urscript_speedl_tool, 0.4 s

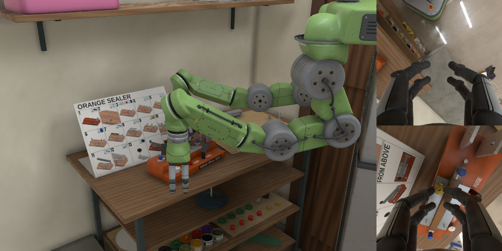R -28 621 1349, 0 100 0, 92 0 -39, 15, tips 18 -15 146, 18 15 147, -18 16 147, -18 -16 147. L -33 572 919, 0 100 0, 4 0 -100, 35, tips 18 25 147, 18 -25 147, -18 -25 147, -18 25 147. Base. Camera 716, 0 38 92, 100 1 0

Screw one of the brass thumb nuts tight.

speedl(in_tool([0.011, 0.027, 0.000, 0.00, 0.00, -2.11]), a=5) # right
rq_move(225) # right
set_thumb([0.000, 0.000, 0.000]) # right
set_index([0.000, 0.000, 0.000]) # right
set_middle([0.000, 0.000, 0.000]) # right
set_ring([0.000, 0.000, 0.000]) # right
speedl(in_tool([0.000, 0.000, 0.000, 0.00, 0.00, 0.00]), a=5) # left
rq_move(184) # left
set_thumb([0.000, 0.000, 0.000]) # left
set_index([0.000, 0.000, 0.000]) # left
set_middle([0.000, 0.000, 0.000]) # left
set_ring([0.000, 0.000, 0.000]) # left
set_base([0.000, 0.000, 0.000])
